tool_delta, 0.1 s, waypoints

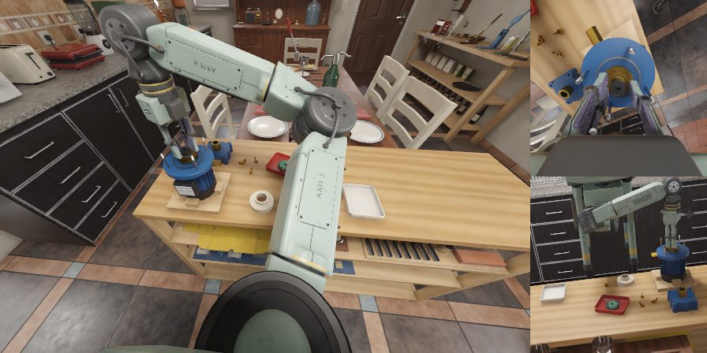R -221 296 386, 1 100 0, -56 0 -83, 33. Base. Head 5 47. Camera 489, 0 73 68, 100 0 0

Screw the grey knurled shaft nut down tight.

R500499500500500391500 B500500500 E502499
